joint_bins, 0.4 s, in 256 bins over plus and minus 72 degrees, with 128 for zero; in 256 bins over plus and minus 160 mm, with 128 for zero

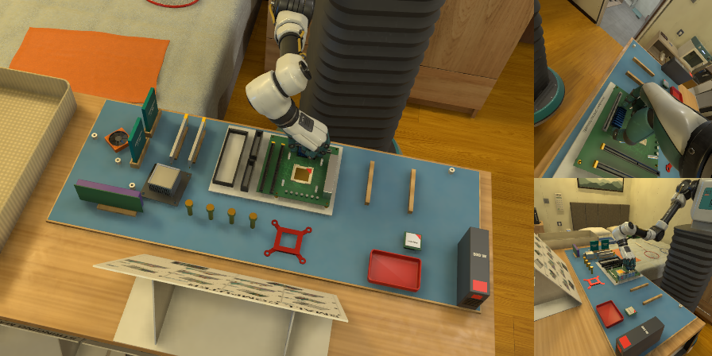R joints 24 10 84 47 -100 -71, 479 -198 46, -2 1 -100, 17 98 0, 31, tips 15 15 124, 15 79 125, 6 44 65, -10 42 58, -22 41 53. Torso joints 454. Base. Camera 1275 -331 1113, -55 3 -83, -2 100 5

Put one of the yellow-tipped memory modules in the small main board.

128 128 128 128 128 128 82 128 130 128 128 126 128 128 128 133 128 128 132 128 128 131 128 128 128 128
